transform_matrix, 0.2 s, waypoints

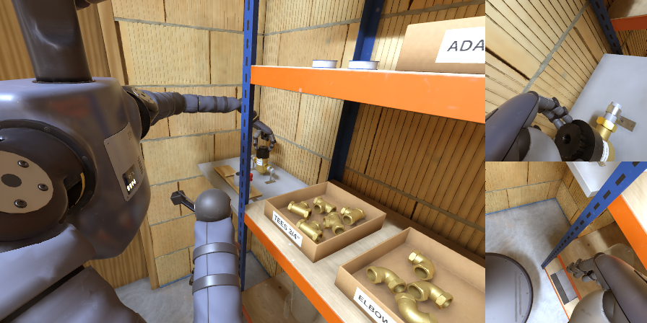R 258 1 902, -32 -21 -92, 55 75 -36, 96, tips 15 -12 123, 21 106 124, 4 106 125, -13 107 122, -28 104 102. L 528 593 1003, -1 0 -100, -99 15 1, 50, tips 16 -15 124, 24 -80 126, 6 -79 125, -10 -41 59, -22 -40 54. Base. Camera 271 -409 1374, 14 91 -40, 99 -14 3
right matrix: -0.774 0.548 -0.318 0.258 0.621 0.754 -0.214 0.001 0.122 -0.363 -0.924 0.902; gripper: 0.096; thumb: 0.015 -0.012 0.123; index: 0.021 0.106 0.124; middle: 0.004 0.106 0.125; ring: -0.013 0.107 0.122; little: -0.028 0.104 0.102
left matrix: -0.151 -0.988 -0.012 0.528 -0.988 0.151 0.001 0.593 0.001 0.012 -1.000 1.003; gripper: 0.050; thumb: 0.016 -0.015 0.124; index: 0.024 -0.080 0.126; middle: 0.006 -0.079 0.125; ring: -0.010 -0.041 0.059; little: -0.022 -0.040 0.054
base: 0.000 0.000 0.000

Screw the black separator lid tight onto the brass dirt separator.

right matrix: -0.774 0.548 -0.317 0.258 0.621 0.754 -0.214 0.001 0.122 -0.362 -0.924 0.902
left matrix: 0.170 -0.985 0.001 0.529 -0.985 -0.170 -0.002 0.593 0.002 0.000 -1.000 1.002; thumb: 0.015 -0.015 0.124; index: 0.023 -0.079 0.126; ring: -0.010 -0.041 0.064; little: -0.022 -0.040 0.057
